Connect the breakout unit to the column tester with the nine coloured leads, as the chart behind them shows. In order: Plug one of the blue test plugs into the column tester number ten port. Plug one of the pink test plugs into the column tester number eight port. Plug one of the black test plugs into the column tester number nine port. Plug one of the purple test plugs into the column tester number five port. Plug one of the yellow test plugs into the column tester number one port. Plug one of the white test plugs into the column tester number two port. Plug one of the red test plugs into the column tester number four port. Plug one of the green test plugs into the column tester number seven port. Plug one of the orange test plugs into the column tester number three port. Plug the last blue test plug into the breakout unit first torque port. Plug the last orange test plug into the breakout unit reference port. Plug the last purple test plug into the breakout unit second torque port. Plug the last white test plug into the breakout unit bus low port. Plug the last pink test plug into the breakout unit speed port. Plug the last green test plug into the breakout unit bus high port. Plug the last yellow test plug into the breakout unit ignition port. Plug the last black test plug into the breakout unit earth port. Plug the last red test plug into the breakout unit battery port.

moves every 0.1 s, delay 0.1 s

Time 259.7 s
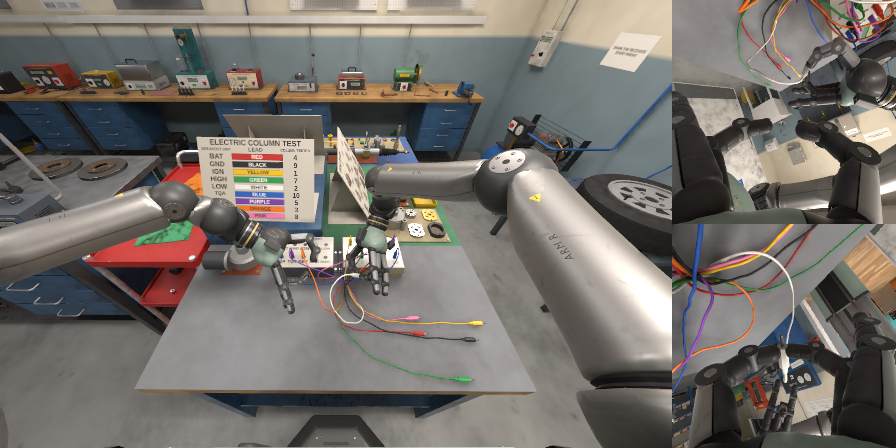C544 R513635337464563431561460431004t500487628i523579645m500509630r477586642e567546322 L486612328579559487546455576023t500521628i523399631m500481631r477400631e372560287 E500544

R466491488489512503500 L514514498503506495500
R474494491491510502500e506516499 L514522505501503497500
R485496494494507501500 L512524510
R494497496 L511525510
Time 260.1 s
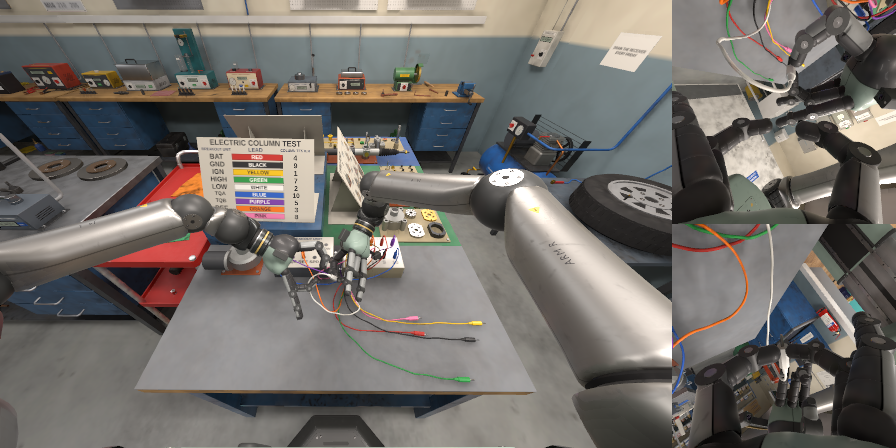C544 R501633333452552429551451429004t500487628i523579645m500509630r477586642e569555322 L491617328582555482549449571023t500521628i523399631m500481631r477400631e375565289 E500544

L511523509
R501499498500500501500 L508519507
L506513505
L504507502
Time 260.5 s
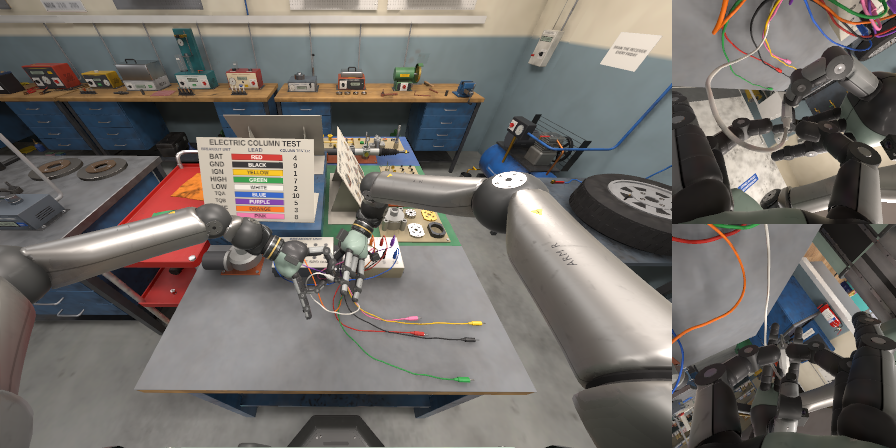C544 R498632332450550429550450429004t500487628i523579645m500509630r477586642e570556321 L495628332582554482549449571023t500521628i523399631m500481631r477400631e380569294 E500544

hold
hold
hold
hold
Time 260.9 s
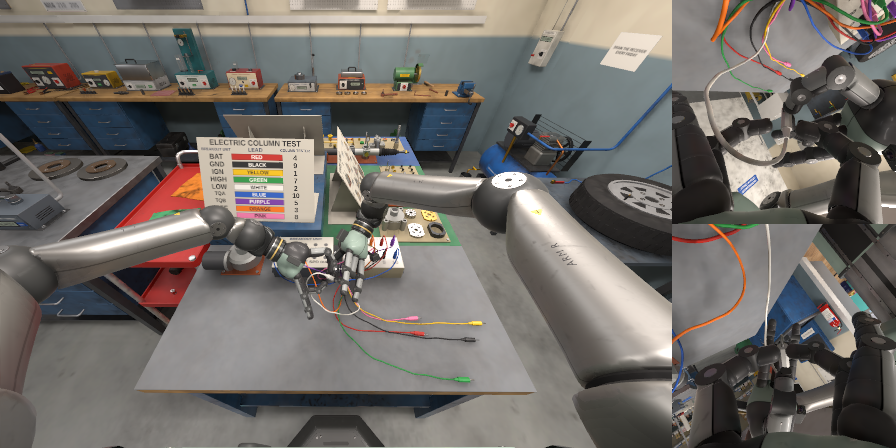C544 R498632332450550429550450429004t500487628i523579645m500509630r477586642e570556321 L495629333582554482549449571023t500521628i523399631m500481631r477400631e381570295 E500544

R501499498
R502499497 L501498500
Le502496503
L502499499
hold
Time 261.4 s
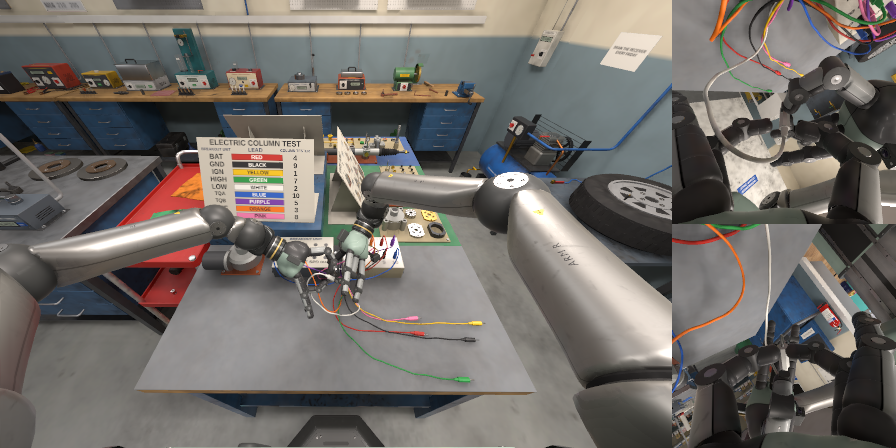C544 R499632332450550429550450429004t500487628i523579645m500509630r477586642e570556321 L495629333582554482549449571023t500521628i523399631m500481631r477400631e381570295 E500544

hold
L500499498t500499501m500502500r500498498
L500500498501500500500t500496501m500505500
Lt500496500m500505500
Lt500496500m500505500r500497497
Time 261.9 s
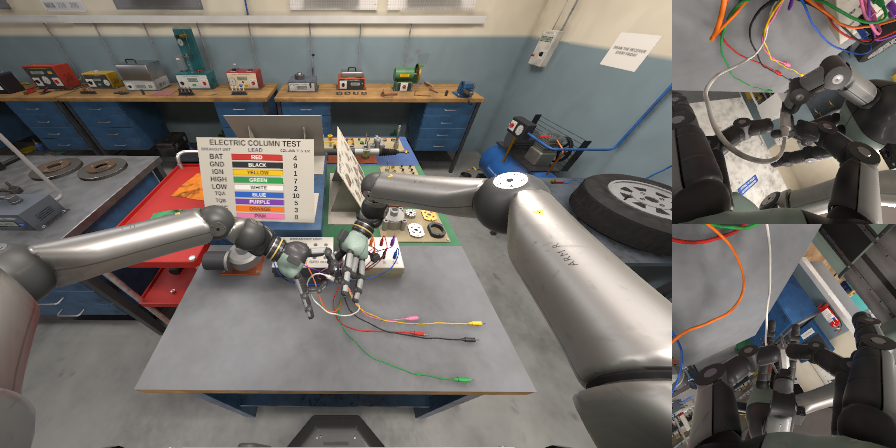C544 R499632332450550429550450429004t500487628i523579645m500509630r477586642e570556321 L496629333582554483549449571022t500521629i523399631m500482631r477400632e381569295 E500544

Lt500496500m500505500
Lm500505500
Lt500496500m500505500
Lt500501499m500501499
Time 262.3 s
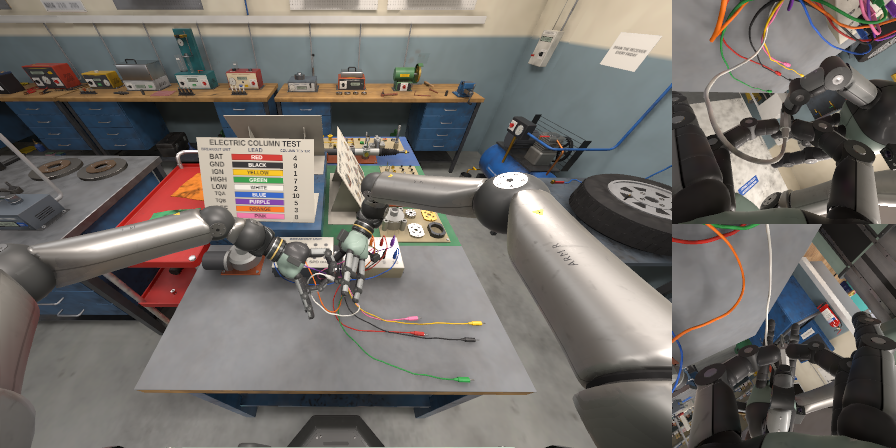C544 R499632332450550429550450429004t500487628i523579645m500509630r477586642e570556321 L495629333582554483549448570010t500516630i523399631m500489631r477401632e381569295 E500544

L501499498t500494495i500500499m500510493r500498498
Lt500488491i500502502m500520485r500501501
R501500498 Lt500483488i500505504m500526480r500504503
Li500506505r500506504
R501500498 Lt500483489i500506505m500526481r500506504
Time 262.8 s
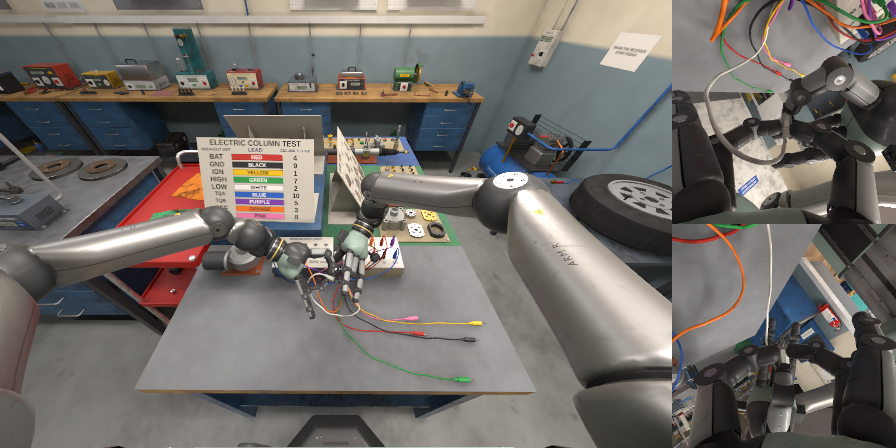C544 R499632332450550429550450429004t500487628i523579645m500509630r477586642e570556321 L496629333582555483549449570006t500515628i523403634m500491629r477403634e381570295 E500544

Li500506504r500507504
Lm500526480r500507504
Lt500482488i500502501m500527479r500507504
Lr500507504
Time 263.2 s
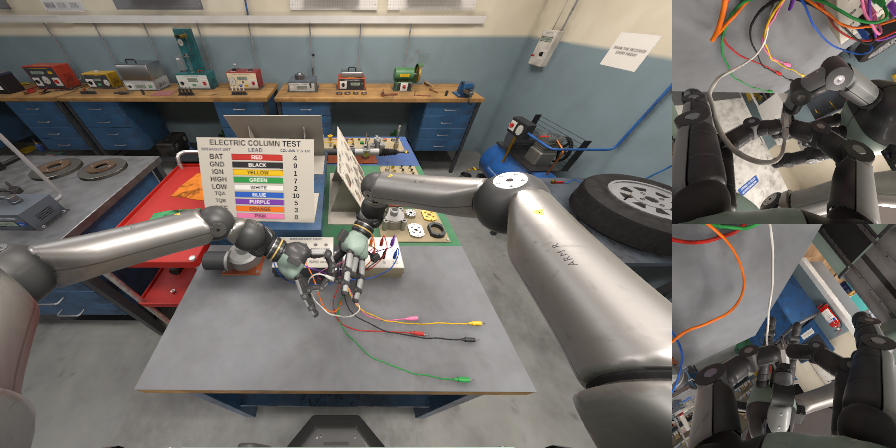C544 R499632332450550429550450429004t500487628i523579645m500509630r477586642e570556321 L496629333582555483549449570006t500514628i523413641m500490630r477412639e381570295 E500544

Lr500507504
Li500493496r500493496
Lr500483489
hold
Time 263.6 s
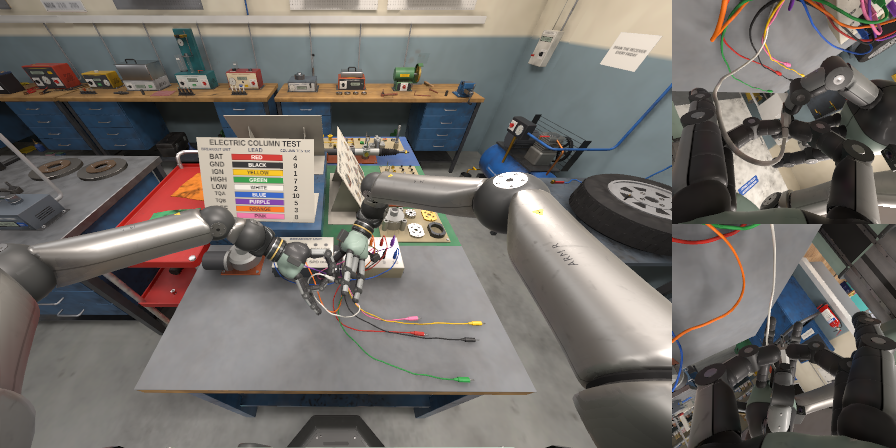C544 R499632332450550429550450429004t500487628i523579645m500509630r477587642e570556321 L496629333582555483549449570006t500514628i523416643m500490630r477418643e381569295 E500544

Li500493495r500486489
Li500493495
hold
Li500494495
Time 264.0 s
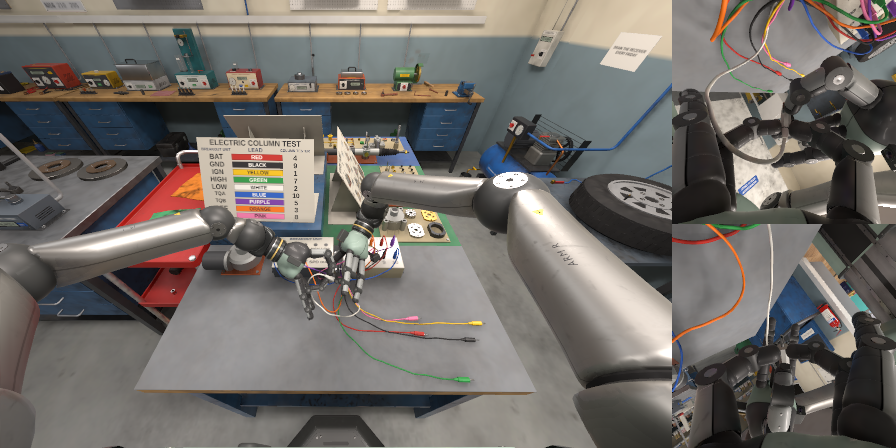C544 R499632332450550429550450429004t500487628i523579645m500509630r477587642e570556321 L496629333582555483549449570006t500514628i523410639m500490630r477399631e381569295 E500544

Li500494495
hold
hold
Rt500508496m500485491r500501499
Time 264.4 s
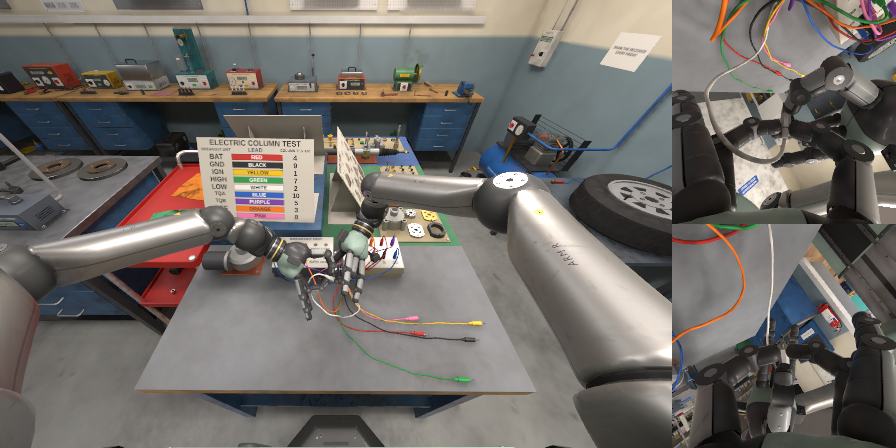C544 R499632332450550429550450429004t500487628i523579645m500509630r477587642e570556321 L496629333582555483549449570006t500514628i523404635m500490630r477396628e381569295 E500544

Rt500499500m500499500r500501500
Rm500500501
Rm500501500r500501499
Rt500499500
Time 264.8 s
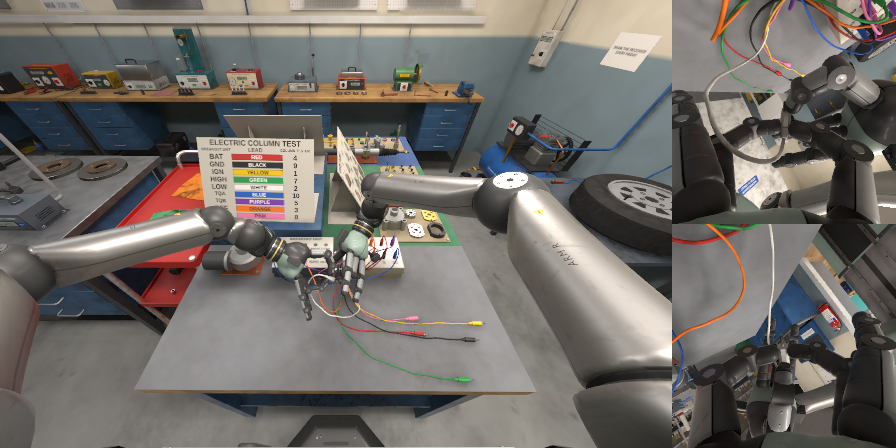C544 R499632332450550429550450429007t500486628i523579645m500511631r477586642e570556321 L495629333582555483549449570006t500513628i523403634m500490631r477396628e381569295 E500544

R501500498t500499500i500502499m500501499
R507502501t500495500i500503498m500505499
R514504504500501499500t500493501i500512493m500507500r500509494 L501499500
R525506505502501497500t500495500i500517489r500512491 L500500502499499502500
R534508504504501495500t500499501i500516489m500502501r500511492 L500500506498496504500
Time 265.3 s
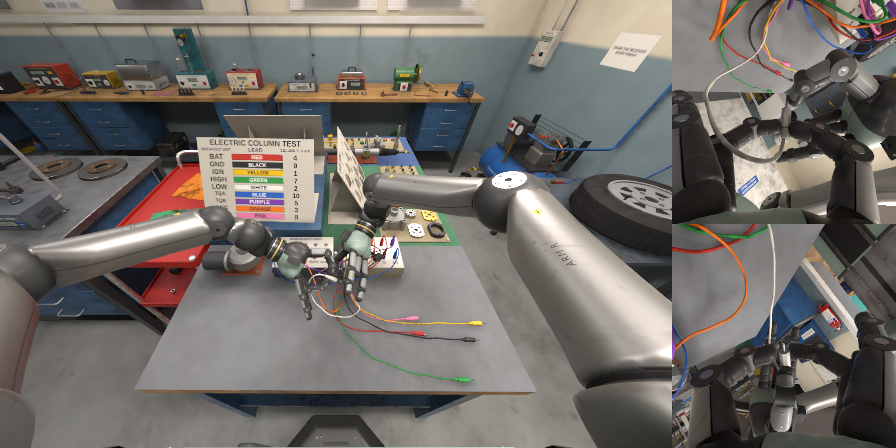C544 R502633333450550430549450429015t500482628i523583643m500515630r477588640e570556321 L496629333582554483549448570006t500514628i523403634m500490631r477396628e381569295 E500544

R537508498508502492500i500512491r500509493 L500499513496492506500
R536507491511503489500i500507494r500506495 L500499520494489509500
R535506487512504487500i500504496 L500499523493487511500
R534506486513504486500i500502498 L499500525493485511500
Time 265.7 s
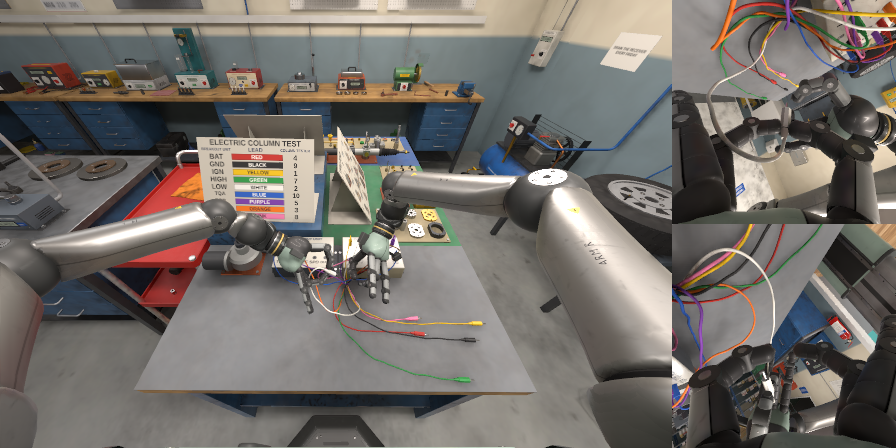C544 R516637333454563437541452422019t500481629i523600631m500517631r477601630e584553318 L495629339579560488545457578006t500514628i523403634m500490631r477396628e383568297 E500544

R533506487513504486500i500502499r500502498 L498500525494485511500
R532507487513503486500 L497500525493486511500
R532507487513503486500 L498500526493486511500
R533507487513504486500 L499500526493485511500
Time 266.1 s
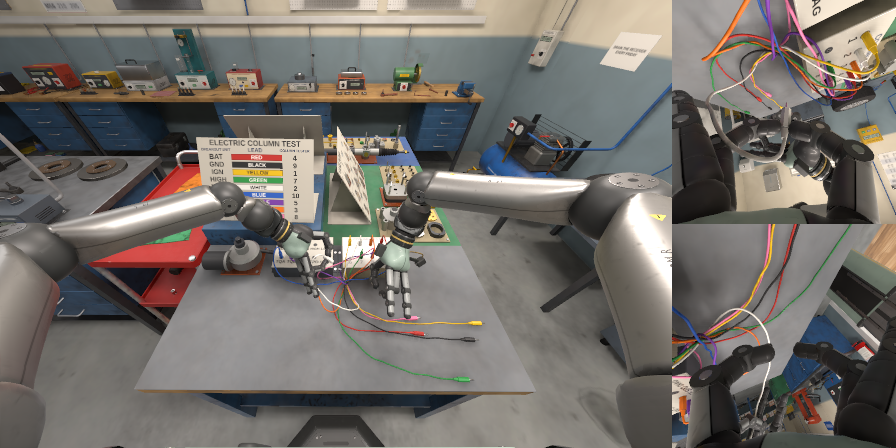C544 R530641328466582453527461412018t500481629i523603629m500517631r477601631e602550311 L493630350570572497533472590006t500514628i523403634m500490631r477396628e387565303 E500544

R532507487512504487500 L499500525493486511500
R532508486512503486500 L499500525493486512500
R532509487512503486500 L498499525494486512500
R531511489512504487500 L498500526494486511500
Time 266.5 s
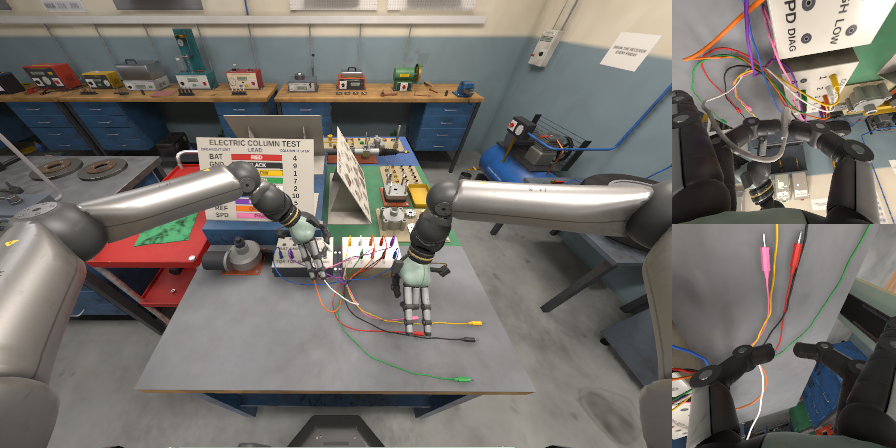C544 R545645323482594471515474405018t500481629i523603629m500517631r477601631e613547303 L492630362557582502516487598006t500514628i523403634m500490631r477396628e397561310 E500544

R527519492511504488500 L498500526493485511500
R522527496509503490500 L498500526493485511500
R513534502505501494500e494513506 L498501526493486511500
R504537507502500497500e488516511 L498503526493487511500
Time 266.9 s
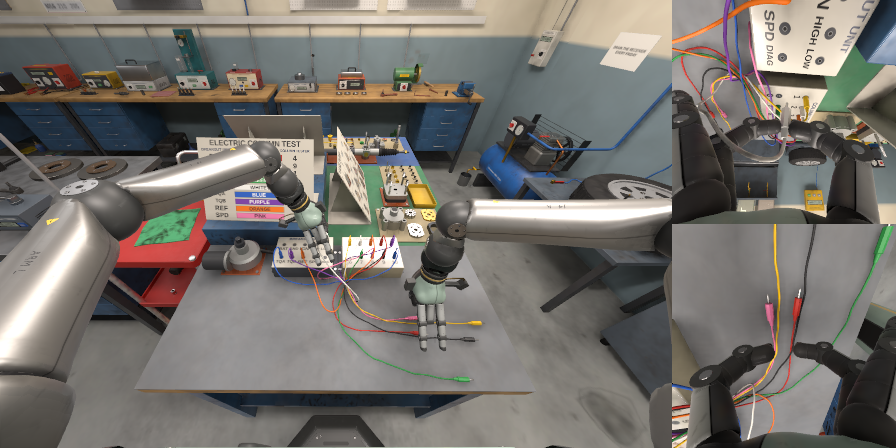C544 R557653321498599487507488401018t500481629i523603629m500517631r477601631e617549300 L491631374542591504495498600006t500513628i523403634m500490631r477396628e411556317 E500544

R500529508501500499500 L498509523495488510500
R499519505 L498515518496490508500
R499509501 L498524509498493506500
L499528502
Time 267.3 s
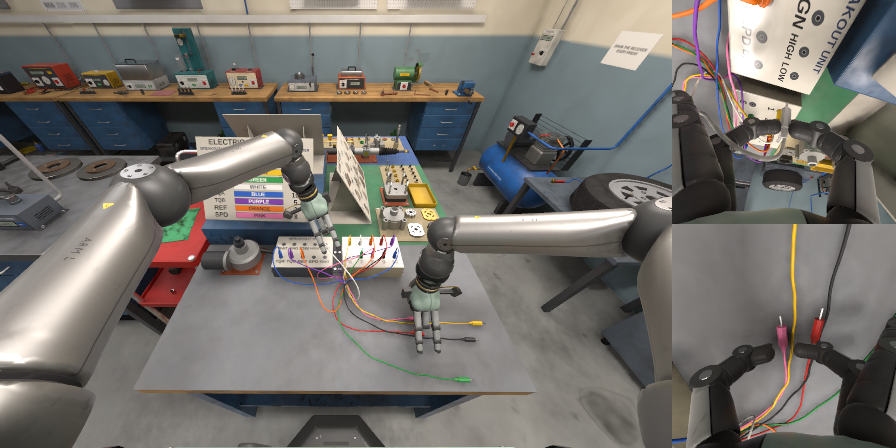C544 R558666323500599489506489401018t500481629i523603629m500517631r477601631e613554302 L490634384528596501477506597006t500513628i523402634m500490631r477396628e430553321 E500544

L498526499500499501500
L498518499
L499510499
hold
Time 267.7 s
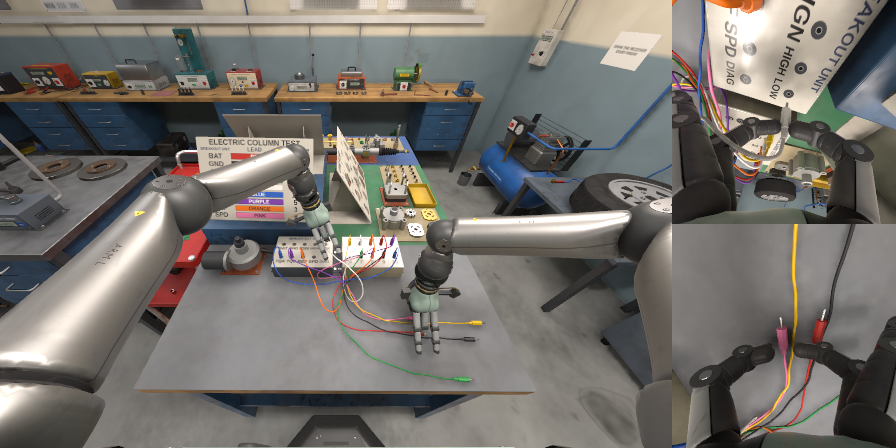C544 R558666324500599489506489401018t500481629i523603629m500517631r477601631e613555303 L490645385526597501474506596006t500513628i523402634m500490631r477396628e435558322 E500544

hold
hold
hold
hold
R499499500 L498499497
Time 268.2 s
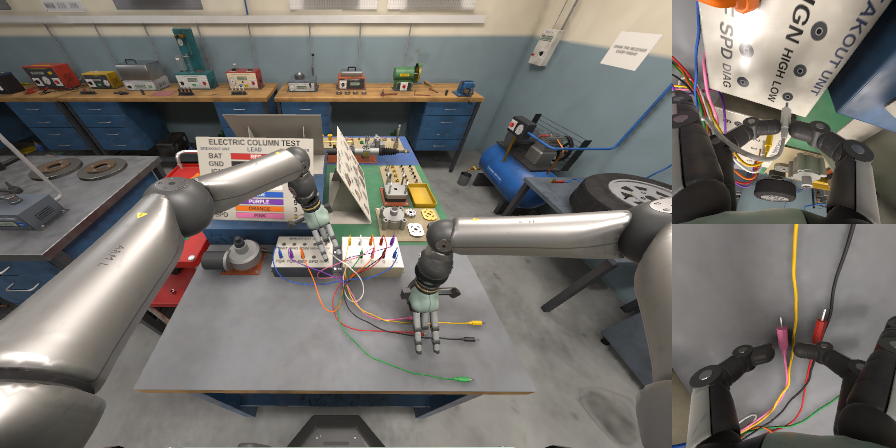C544 R558666324500599489506489401018t500481629i523603629m500517631r477601631e613555303 L490646385526597501474505597006t500513628i523402634m500490631r477396628e435559322 E500544

R498499500
L498500497
hold
L499499498
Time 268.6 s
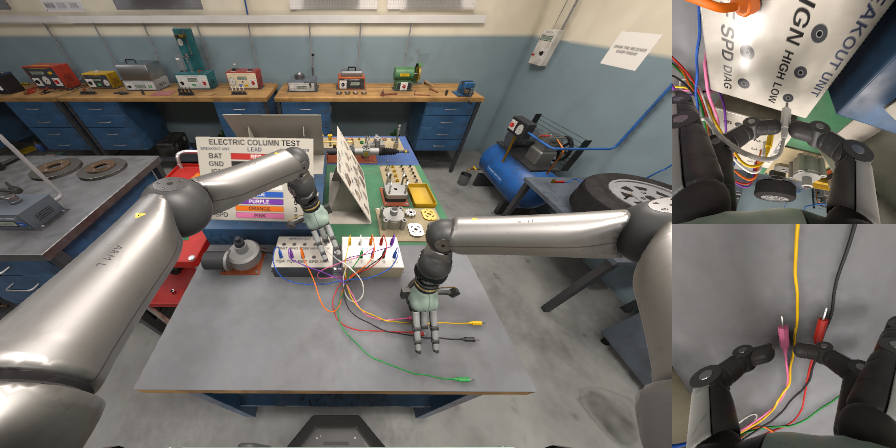C544 R558666324500599489506489401018t500481629i523603629m500517631r477601631e613555303 L489646385526597501474505597006t500513628i523402634m500490631r477396628e434559321 E500544

hold
R500499499 L499499498
R502500498 L498500498
R504500498 L498501498
R505501498 L498501498500500499500
R505501498 L498501499
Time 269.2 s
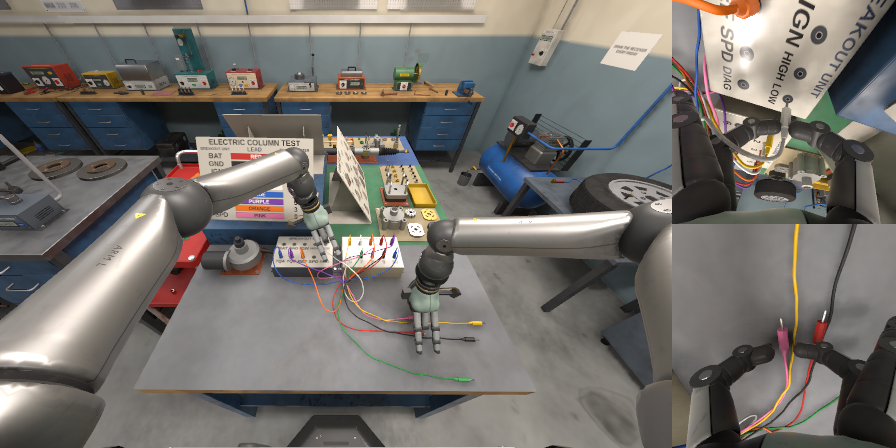C544 R559667324500599489506489401018t500481629i523603629m500517631r477601631e614555302 L489646385526597501474505597006t500513628i523402634m500490631r477396628e434559321 E500544

R503502498 L498501499
R500504499 L499501498
R500505499 L499501498
R499505499 L499501498
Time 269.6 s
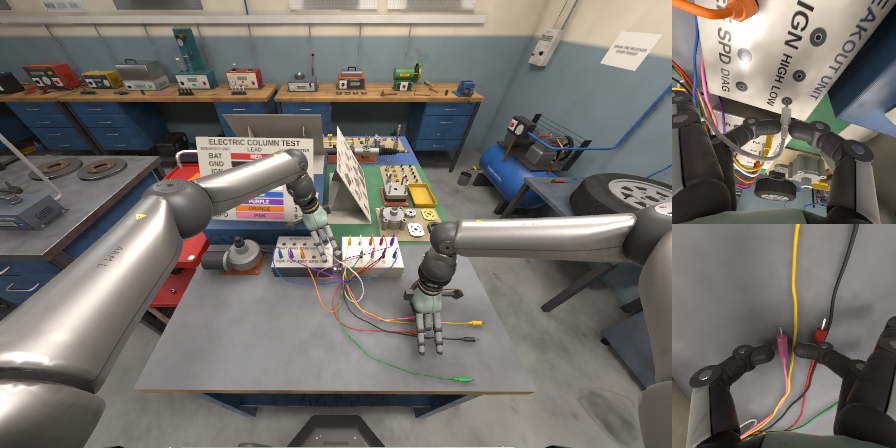C544 R560668323500599489506489401018t500481629i523603629m500517631r477601631e614556302 L489647385526596501474506597006t500513628i523402634m500490631r477396628e434559321 E500544

R499505499 L499502498
R499505499 L499502498
R500505499 L499502498
R499504499 L499502498
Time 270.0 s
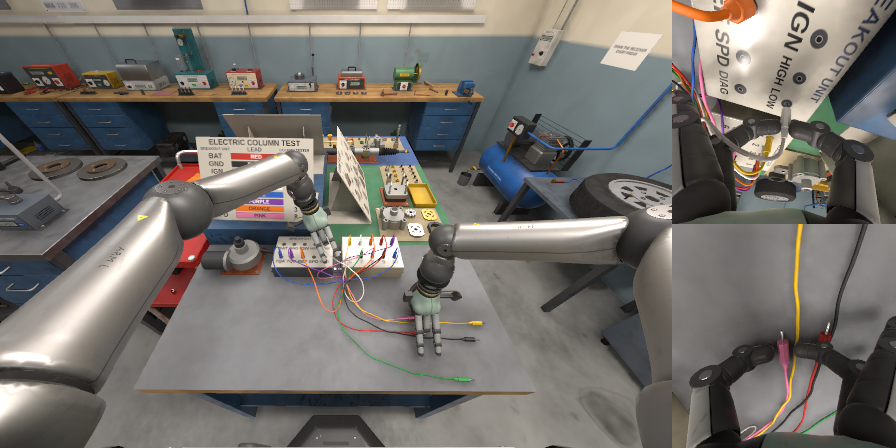C544 R560671323500599489506489401018t500481629i523603629m500517631r477601631e614557302 L489649385526596501474506597006t500513628i523402634m500490631r477396628e434560321 E500544

R499503499 L499503498
L499505498
L498506498
L498507498
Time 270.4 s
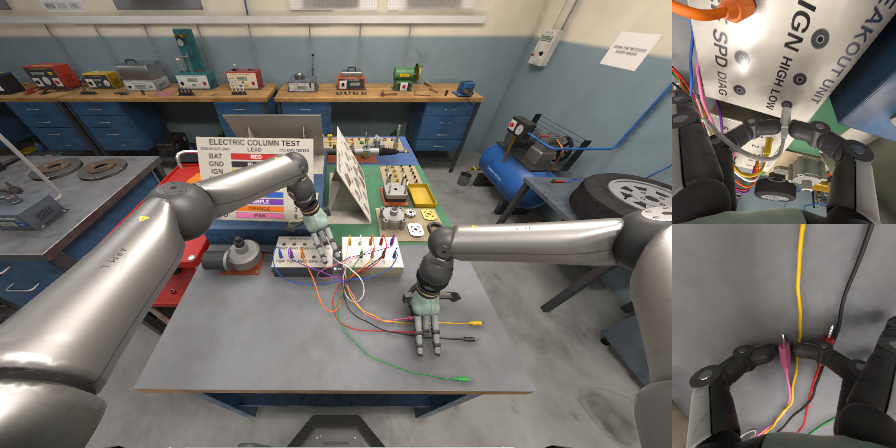C544 R560672324500599490506490401018t500482629i523603629m500517631r477601631e614558302 L489649386526596501475506597006t500513628i523402634m500490631r477396628e435561322 E500544

L499507498
L499509498
L498510498
L498511498
